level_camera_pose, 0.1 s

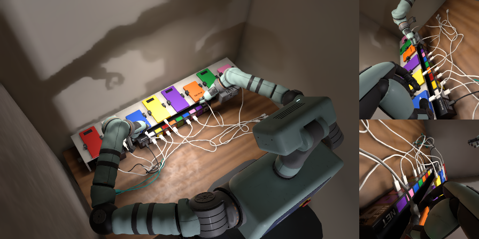R 142 1174 872, -36 89 28, -72 -8 -68, 3, tips 16 28 91, 15 49 91, 6 38 53. L -133 1031 584, -6 100 6, -66 0 -76, 9, tips 15 -24 90, 14 -55 92, 5 -36 62. Base. Camera 2074, 2 84 54, 100 -2 0
R535793468464589528428492432003t500500500i500500500m500500500 L467758396494600506434500424009t500500500i500500500m500500500 B500500500

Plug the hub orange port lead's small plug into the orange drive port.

R535794469464589528427492432000t500519489i504484489 L467758396494600506434500425009
